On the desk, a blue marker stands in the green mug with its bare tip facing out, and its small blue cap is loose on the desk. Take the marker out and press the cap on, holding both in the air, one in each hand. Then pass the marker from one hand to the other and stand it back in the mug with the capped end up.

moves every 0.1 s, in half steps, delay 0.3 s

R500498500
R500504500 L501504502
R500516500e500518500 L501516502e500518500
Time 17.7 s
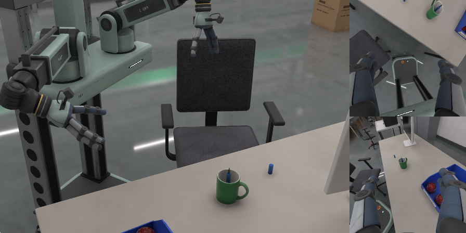C530 R448654499588545511508508401126t500425646i512574647m488574647e395628517 L529646625505595470441478422126t500575645i512426647m488426647e506599653

R501534502e500536500 L503534501e500536500
R503552501e500554500 L502552499e500554500
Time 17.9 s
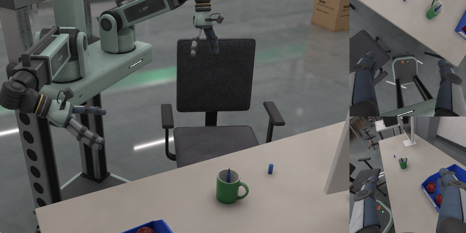C530 R448654499588545511508508401126t500425646i512574647m488574647e395628517 L529647625505595470441478422126t500575645i512426647m488426647e506599653

R503562501e500562500 L502564499e500564500
R502568499e500568500 L500570500e498568501
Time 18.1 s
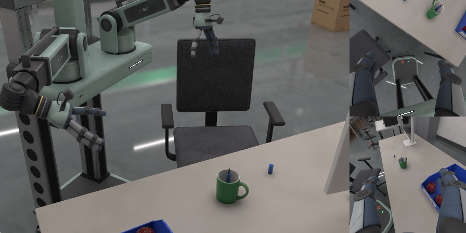C530 R448656499588545511508508401126t500425646i512574647m488574647e394629517 L529648625505595470441479422126t500575645i512426647m488426647e506600653

R500564500e500564500 L500564500e498564501
R500558500e500558500 L501556502e500558500
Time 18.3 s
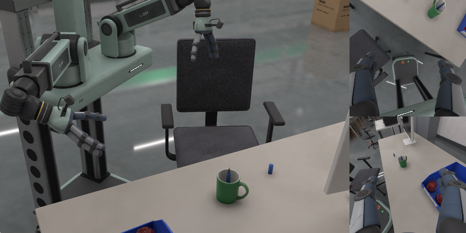C530 R448661499588545511508508401126t500425646i512574647m488574647e395633517 L529653625505595470441479422126t500575645i512426647m488426647e506604653

R501544502e500548500 L501544502e500548500
R501526502 L501528502
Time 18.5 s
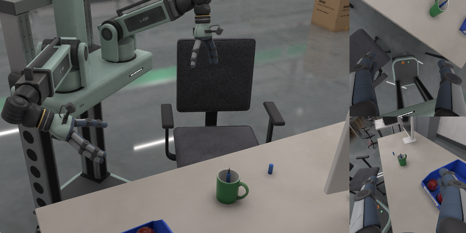C530 R448667499588545511508508401126t500425646i512574647m488574647e395639517 L529659625505595470441478422126t500575645i512426647m488426647e506610653

hold
hold
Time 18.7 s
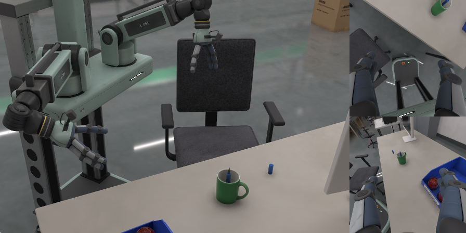C530 R448672499588545511508508401126t500425646i512574647m488574647e395644517 L529664625505595470441479423126t500575645i512426647m488426647e506615653

hold
hold
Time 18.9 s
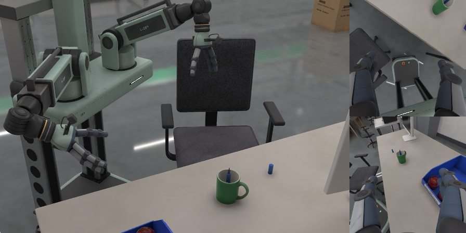C530 R448674499588545511508508401126t500425646i512574647m488574647e395648517 L529666625505595470441479422126t500575645i512426647m488426647e506619653

hold
R522504506500500504500t500507500i500492500m500492500 L513512490498504497500t500492500i500509500m500509500
R547510515499502510500t500512500i500488500m500488500 L528526477495506496500t500488500i500512500m500512500
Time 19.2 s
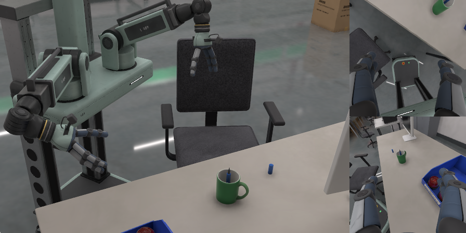C530 R448674499588545511508508401126t500425646i512574647m488574647e395648517 L529666625505595470441478422126t500575645i512426647m488426647e506619653

R580516524496504518500t500511500i500489500m500489500 L547546462491512492500t500489500i500511500m500511500
R603520531496504525500t500509499i500490499m500490499 L559558450489516488500t500491500i500511500m500511500
R619520536496504530500t500507500i500489500m500489500 L570568444487520485500t500493500i500511500m500511500
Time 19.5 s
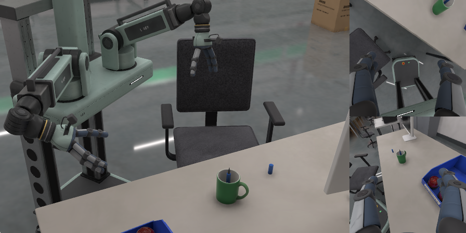C530 R448674499588546511508508401126t500427646i512571647m488571647e395648517 L529667624506595469440479423126t500573646i512429647m488429647e506619653

R625522537497506531500t500506500i500489500m500489500 L572572441486522483500t500494500i500511500m500511500
R627524538496506534500t500506500i500488500m500488500 L576574439483524482500t500494500i500511500m500511500
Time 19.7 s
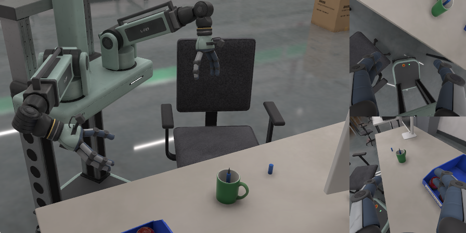C530 R454676500586550510507508401109t500436646i512562647m488562647e401647519 L533670622506594467438478425110t500564646i512438647m488438647e508622652

R627524538495508535500t500507500i500489500m500489500 L576574439482524480500t500494500i500511500m500511500
R627524538496508537500t500508500i500489500m500489500 L577576438481524479500t500493500i500511500m500511500
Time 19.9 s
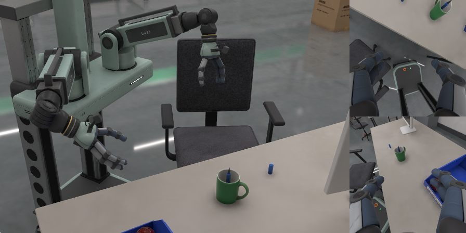C530 R464678503582557509505508400098t500441646i512556647m488556647e410645522 L538676617508593463433478429098t500559646i512444647m488444647e512627650

R627522538496508537500t500508500i500488500m500488500 L576576439481526479500t500492500i500511500m500511500
R627522538496506537500t500509500i500488500m500488500 L576574439481526479500t500491500i500512500m500512500
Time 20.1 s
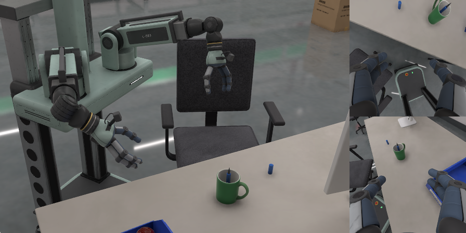C530 R474680506576565507503507400088t500444646i512549647m488549647e421643526 L545682611510591459427479435088t500556646i512451647m488451647e517633647

R629522537496506537500t500509500i500488500m500488500 L576574439481526479500t500491500i500505500m500505500
R628524540496506537500t500509500i500489500m500489500 L577574438481526479500t500491500i500505500m500505500
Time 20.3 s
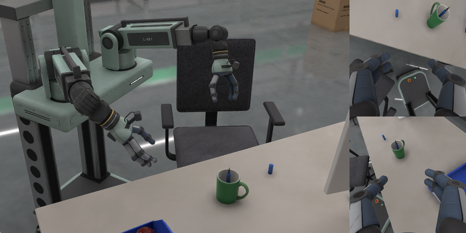C530 R485683509568573504500506400077t500449646i512542647m488542647e433642529 L551688606512588453421480442078t500552646i512457647m488457647e522639645

R630524539496506537500t500511500i500494500m500494500 L577576438481526479500t500490500
R627526538496506537500t500512500i500496500m500496500 L577576438481526479500t500499499
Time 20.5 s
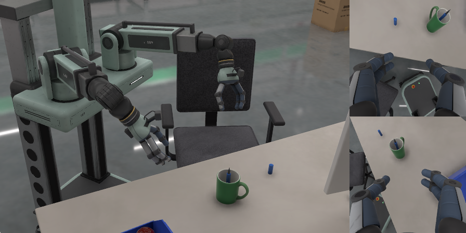C530 R496685513560580502497505400064t500454646i512535647m488535647e446640532 L557695600513584448416482450066t500547646i512464647m488464647e527645643

R627528538495506535500t500512500 L576576439482524480500t500495499i500507499m500507499
R625532537495506535500t500503499i500496499m500496499 L576574439482524480500t500498499i500502499m500502499
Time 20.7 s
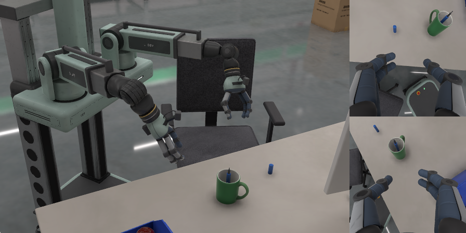C530 R506687516551586501495503400052t500459646i512528647m488528647e460638534 L564701595514581442411484457058t500541646i512466647m488466647e533652641

R624538536495506532500t500505500i500499500m500499500 L576574439485522481500t500491499i500505499m500505499
R614546534496506530500t500503500 L570570442486520483500t500496500i500498500m500498500
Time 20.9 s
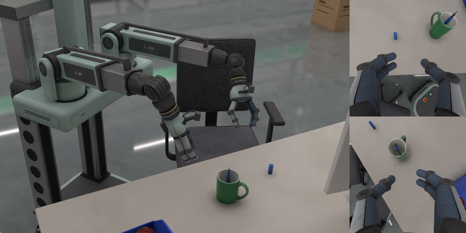C530 R517689519541591499493502400042t500467646i512526647m488526647e474637537 L571708589513576437407488465051t500537646i512468647m488468647e540660639

R600552531497506527500t500503500 L563564446488518486500t500496500i500501500m500501500
R570552522497504520500 L550550458490514490500t500501501i500497501m500497501
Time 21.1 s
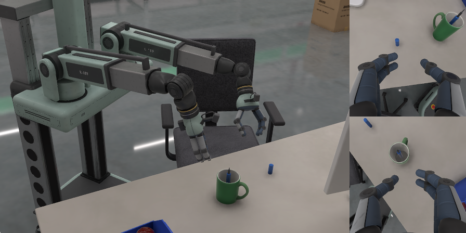C530 R528692522531595497491499400035t500472646i512524647m488524647e489638539 L577714584513572432404491472046t500535645i512472646m488472646e547667636

R542544513499502514500 L538534469493510492500
R517530506 L521520484i500498500m500498500
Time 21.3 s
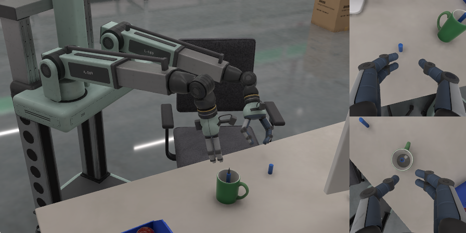C530 R538696525522597495490497401033t500474646i512524647m488524647e503639542 L583720579512569428402495479042t500531645i512472646m488472646e554674633

R505514502499500503500
L501500497499500498500
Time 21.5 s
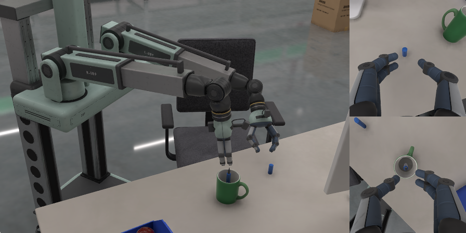C530 R545701527515599494488495401032t500475646i512524647m488524647e514643543 L588725575511566426401498484042t500531645i512472646m488472646e559680630

hold
R498498501
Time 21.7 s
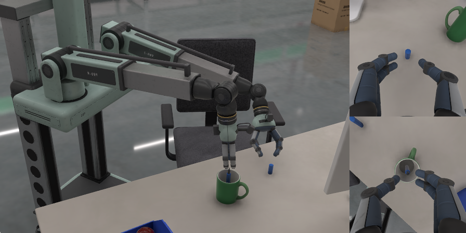C530 R547704528512599494488495401032t500475646i512524647m488524647e518645544 L591728573510565424401499486045t500532646i512470647m488470647e562683629

hold
hold
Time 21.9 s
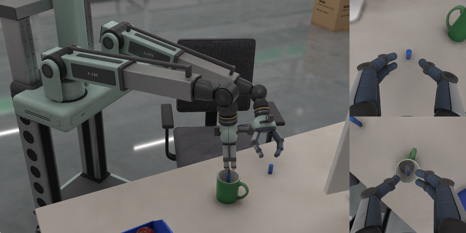C530 R547705528511599493488495401032t500475646i512524647m488524647e518646544 L591728572510564424401500486045t500532646i512470646m488470646e562683629

hold
R498496501 L498496501
hold
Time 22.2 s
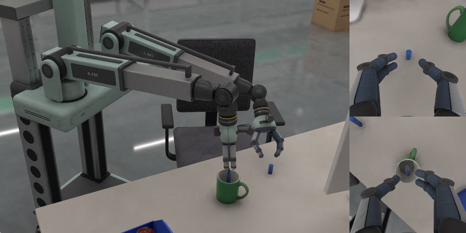C530 R547705528511599493488495401032t500475646i512524647m488524647e518646544 L591728572511564424401500486045t500532646i512470646m488470646e562683629

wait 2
R497518499t500505500i500494500m500494500
R496538500
R496554500t500503500i500498500m500498500
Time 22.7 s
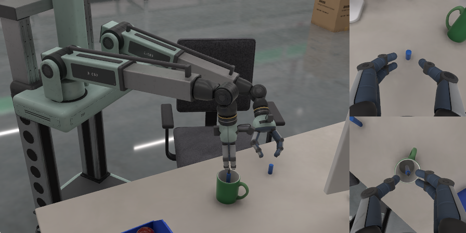C530 R547705528511599493488495401032t500475646i512524647m488524647e518646544 L591728572511564424401500486045t500532646i512470646m488470646e562683629

R497556499t500505499i500496499m500496499
R500546500t500501500i500499500m500499500
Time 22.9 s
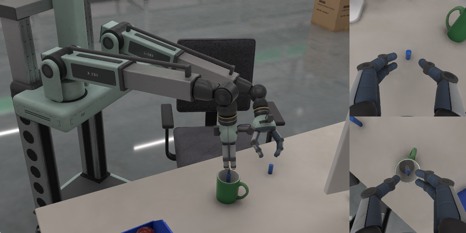C530 R547705528512599493488495401030t500476646i512523647m488523647e518646544 L591728572511564424401500486045t500532646i512470646m488470646e562683629

R500534500t500505499i500495499m500495499
R500520500t500500501i500500501m500500501
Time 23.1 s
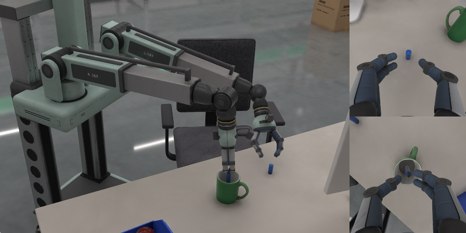C530 R547710528511599493488495401023t500479646i512519647m488519647e518650544 L591728572511564424401500486045t500532646i512470646m488470646e562683629

R498512501t500499500i500501500m500501500
hold
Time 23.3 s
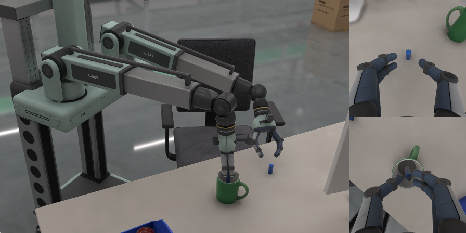C530 R546715528511599493488495401020t500481645i512518646m488518646e518654544 L591728572511564424401500486045t500532646i512470646m488470646e562683629

Rt500499500
hold
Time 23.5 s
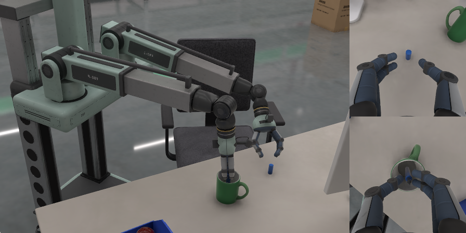C530 R547717528511599493488495401017t500482645i512517646m488517646e518656544 L591728572511564424401500486045t500532646i512470646m488470646e562683629

hold
Rt500505500i500495500m500495500
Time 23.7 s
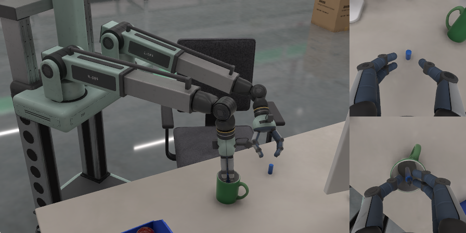C530 R546718528511599493488495401020t500481645i512518647m488518647e518657544 L591728572511564424401500486045t500532646i512470646m488470646e562683629

hold
Rt500505500i500495500m500495500
Rt500505500i500495500m500495500
Rt500505500i500495500m500495500
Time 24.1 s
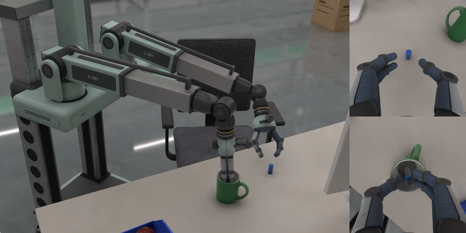C530 R546718528511599493488495401019t500482646i512517647m488517647e517657544 L591728572511564424401500486045t500532646i512470646m488470646e562683629

Rt500505500i500495500m500495500
Rt500499500i500500499m500495500
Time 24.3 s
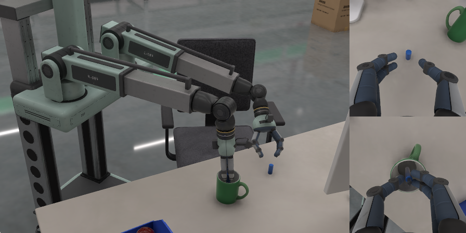C530 R546718528511599493488495401011t500485645i512514647m488514647e517657544 L591728572511564424401500486045t500532646i512470646m488470646e562683629

Rt500502499i500498499m500499499
Rt500505498i500496499m500498499
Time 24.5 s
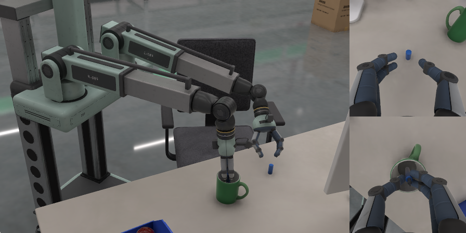C530 R546718528511599493488495401007t500488646i512512647m488511647e517657544 L591728572511564424401500486045t500532646i512470646m488470646e562683629

Ri500496499m500499499
hold
